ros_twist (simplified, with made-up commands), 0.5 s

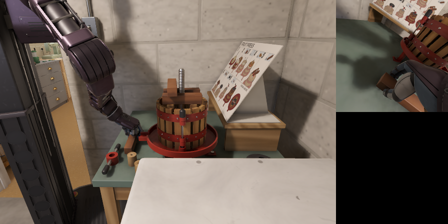R 302 -153 34, 6 16 -98, 94 -34 0, 24, tips 13 21 104, 20 58 105, 6 58 106, -8 34 52, -17 33 47. Base. Camera 239 -871 423, 27 89 -38, 95 -30 -3

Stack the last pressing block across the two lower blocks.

twist: {linear: {x: 0.001, y: 0.000, z: 0.019}, angular: {x: 0.00, y: 0.00, z: 0.00}}
gripper: {position: 0.010}
thumb: {thumb_x: 0.000, thumb_y: 0.000, thumb_z: 0.000}
index: {index_x: 0.000, index_y: 0.000, index_z: 0.000}
middle: {middle_x: 0.000, middle_y: 0.000, middle_z: 0.000}
ring: {ring_x: 0.000, ring_y: 0.000, ring_z: -0.004}
little: {little_x: -0.001, little_y: 0.003, little_z: -0.005}
cmd_vel: {linear: {x: 0.000, y: 0.000}, angular: {z: 0.000}}
